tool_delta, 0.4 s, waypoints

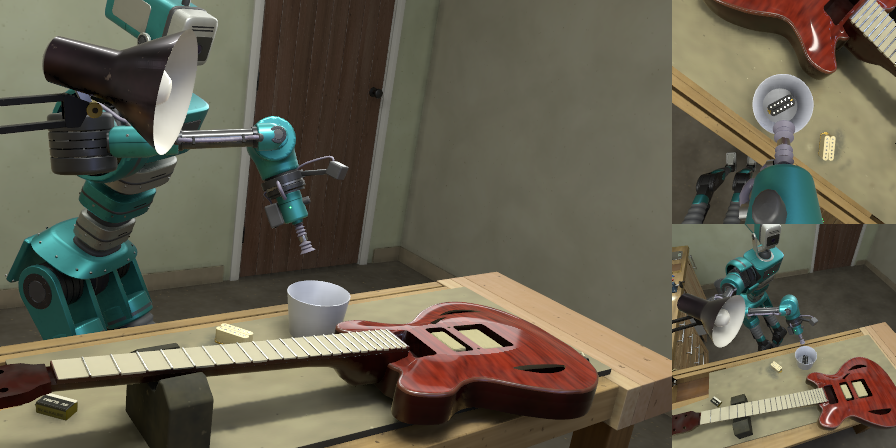R 6 399 1111, 44 86 -26, -10 -24 -97, 40. Camera 540, 4 30 95, 99 -13 0

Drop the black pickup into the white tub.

done
